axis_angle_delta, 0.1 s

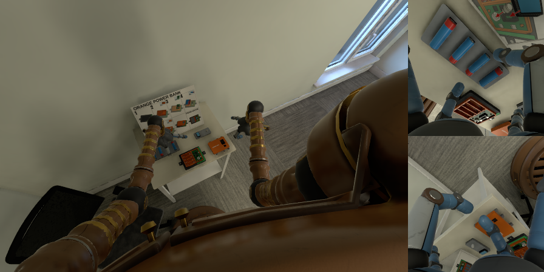R 507 -468 108, 0 0 -100, -9 100 0, 22, tips 0 -20 162, 143 0 160, 0 21 162, -146 0 158. L 648 25 54, -1 1 -100, 100 9 0, 87, tips 0 56 179, 146 0 157, 0 -50 179, -145 0 159. Base. Camera 98 -28 1086, 45 -18 -87, -37 -93 0

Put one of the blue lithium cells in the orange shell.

right position: 0.0 0.1 0.1; rotation: -0.71 -0.70 -0.01 0.3; thumb: 0.0 0.0 0.0; index: 0.2 0.0 -0.2; middle: 0.0 -0.1 0.0; ring: 0.0 0.0 0.0
left position: 0.2 -0.2 -0.1; rotation: -0.71 -0.37 -0.60 0.6; gripper: 7.3; thumb: 0.0 -0.7 -0.2; index: -0.2 0.0 0.2; middle: 0.0 1.3 -0.4; ring: 0.0 0.0 0.0
base: 0.0 0.0 0.0
